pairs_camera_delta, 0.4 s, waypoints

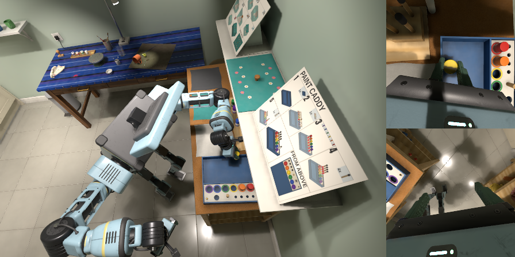R -105 455 791, 12 53 84, -49 77 -42, 110. L 252 148 1083, 59 49 64, -20 86 -47, 29. Base. Camera 1127, -12 -53 -84

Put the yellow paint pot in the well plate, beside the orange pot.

R: position x=+0 y=+0 z=+0 rotation rx=+0.0 ry=+0.0 rz=+0.0 | L: position x=-34 y=+135 z=-76 rotation rx=+0.8 ry=+3.3 rz=+5.5 grip=-8 | base forward=+0 left=+0 turn_left=+0.0
